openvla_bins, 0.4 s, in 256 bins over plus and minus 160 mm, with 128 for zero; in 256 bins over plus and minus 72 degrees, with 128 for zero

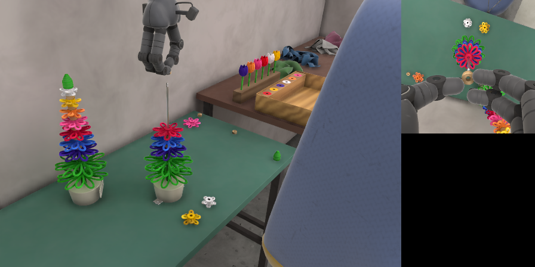R -89 -155 867, -2 87 49, -42 43 -80, 7, tips 0 -17 159, 15 15 160, -15 10 159. Camera 674, 3 -87 -49

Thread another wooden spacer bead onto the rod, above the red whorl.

127 141 134 128 128 128 0 128 128 128 128 128 128 128 128 128
